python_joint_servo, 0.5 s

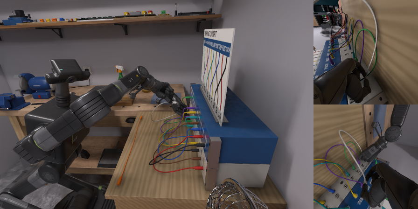R joints 137 7 -96 80 81 -62 -25, 620 76 176, 77 -32 -55, 16 94 -31, 1, tips 18 34 107, 19 56 109, 7 46 62, -10 43 56, -22 42 50. L joints 115 51 -97 85 107 -37 -86, 704 229 36, 81 6 -58, 3 99 16, 1, tips 17 -35 107, 18 -56 108, 7 -46 63, -10 -43 56, -22 -42 51. Torso joints 136. Base. Camera 612 -694 513, -9 91 -41, 100 8 -4
right.servo_j([2.387, 0.116, -1.675, 1.393, 1.412, -1.089, -0.443])
right.gripper.move(0.001)
right.move_thumb(0.018, 0.034, 0.107)
right.move_index(0.019, 0.056, 0.109)
right.move_middle(0.007, 0.046, 0.062)
right.move_ring(-0.010, 0.043, 0.056)
right.move_little(-0.022, 0.042, 0.050)
left.servo_j([2.013, 0.896, -1.690, 1.488, 1.863, -0.651, -1.504])
left.gripper.move(0.001)
left.move_thumb(0.017, -0.035, 0.107)
left.move_index(0.018, -0.056, 0.108)
left.move_middle(0.007, -0.046, 0.063)
left.move_ring(-0.010, -0.043, 0.056)
left.move_little(-0.022, -0.042, 0.051)
torso.move(0.136)
base.move(0.000, 0.000, 0.000)

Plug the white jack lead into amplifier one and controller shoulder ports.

right.servo_j([2.385, 0.115, -1.675, 1.387, 1.413, -1.088, -0.447])
right.gripper.move(0.000)
right.move_thumb(0.019, 0.043, 0.103)
right.move_index(0.020, 0.047, 0.104)
right.move_middle(0.007, 0.045, 0.063)
right.move_ring(-0.010, 0.042, 0.056)
right.move_little(-0.022, 0.042, 0.051)
left.servo_j([2.003, 0.876, -1.679, 1.447, 1.881, -0.661, -1.531])
left.gripper.move(0.000)
left.move_thumb(0.020, -0.057, 0.093)
left.move_index(0.023, -0.036, 0.093)
left.move_ring(-0.011, -0.043, 0.056)
